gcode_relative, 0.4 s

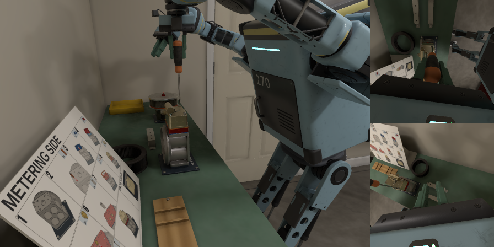R 466 -282 1213, 54 35 -76, 54 -84 0, 20. L 412 -72 1219, 0 -1 -100, -98 19 0, 29. Base. Camera 556 734 1276, -19 -92 -35, -98 21 -3

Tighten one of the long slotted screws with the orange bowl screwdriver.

T2 G91 G1 X-0.1 Y-1.2 Z-0.4 A0.0 B0.5 C51.5 S11.1
